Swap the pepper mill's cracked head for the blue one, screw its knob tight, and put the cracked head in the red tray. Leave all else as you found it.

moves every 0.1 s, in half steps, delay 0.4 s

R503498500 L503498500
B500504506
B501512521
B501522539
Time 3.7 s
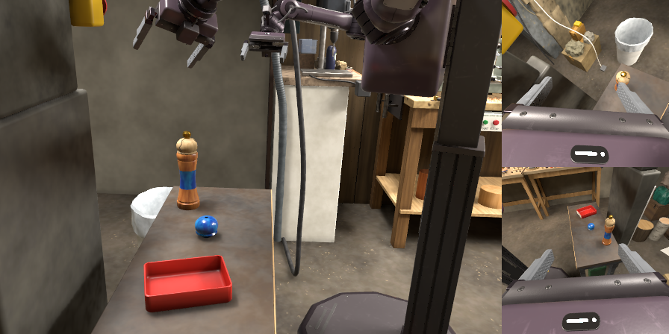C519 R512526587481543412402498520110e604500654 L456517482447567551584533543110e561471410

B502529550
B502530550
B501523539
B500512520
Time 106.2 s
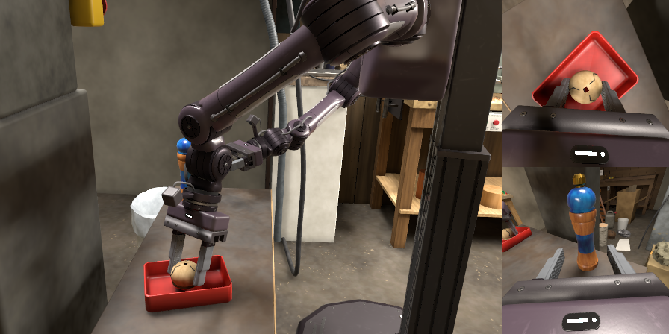C519 R478591523418517445445500583072e585552611 L473610418481595475419500559052e531497398

L503500500500500500512
hold
hold
hold
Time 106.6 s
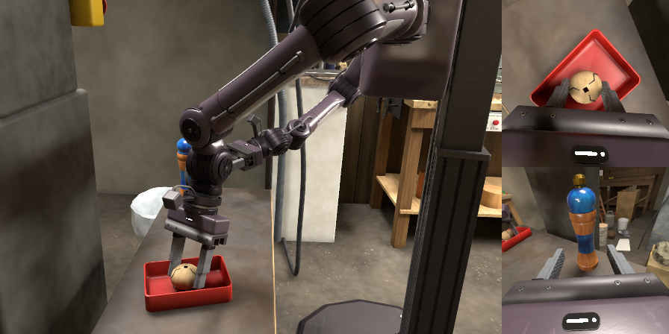C519 R478591523418517445445500583072e585552611 L473611418481595475419500559052e530497398

L501494501
L503480503
L504462504
L507444507
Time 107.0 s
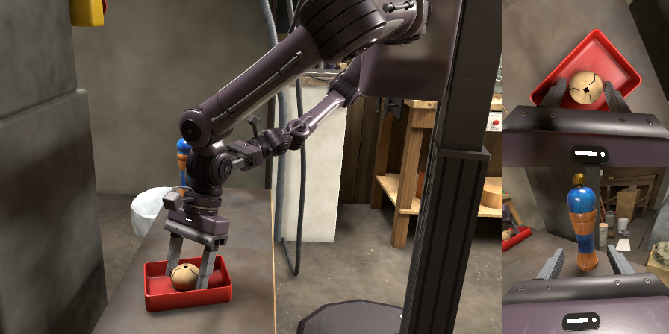C519 R478591523418517445445500583072e585552611 L473612417481595475419500559064e530497398

L508430510
L511424512
L513424515
L512438514
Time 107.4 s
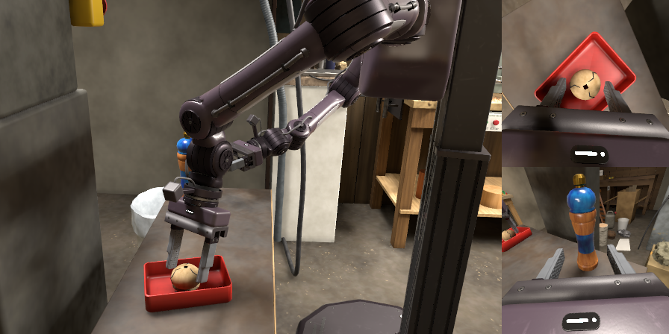C519 R478591523418517445445500583072e585552611 L473606418481595475419500559064e532496397

L509454511
L507476507
L503492503
hold
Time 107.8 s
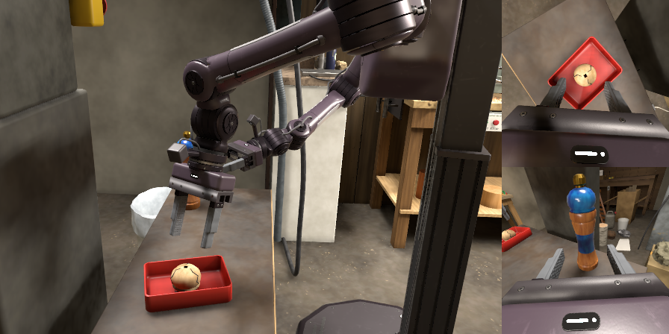C519 R478591523418517445445500583072e585552611 L475590421481595475420500559064e539494393

hold
hold
hold
hold
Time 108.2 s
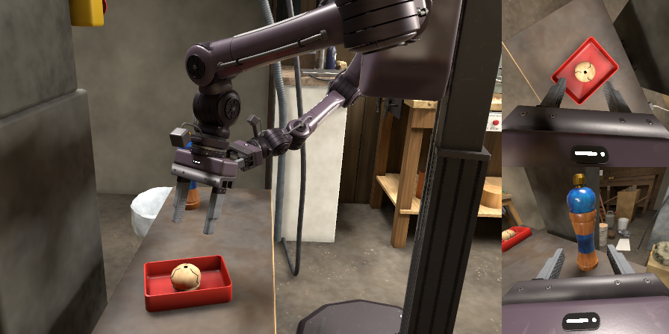C519 R478591523418517445445500583072e585552611 L476586422481595475419500559064e540494393

hold
hold
hold
hold
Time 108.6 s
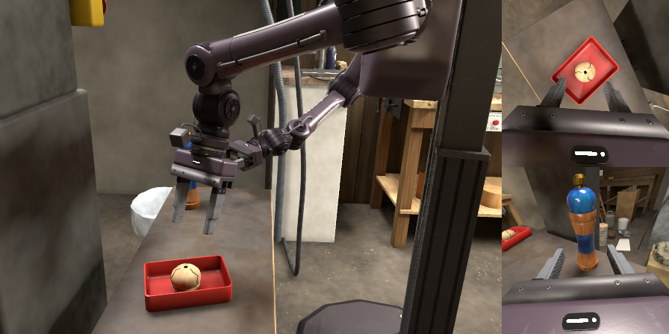C519 R478591523418517445445500583072e585552611 L476586422481595475419500559064e540494393

hold
hold
hold
hold
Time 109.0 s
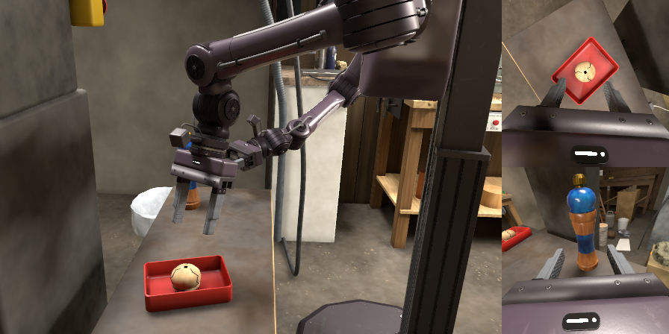C519 R478591523418517445445500583072e585552611 L476586422481595475419500559064e540494393

done
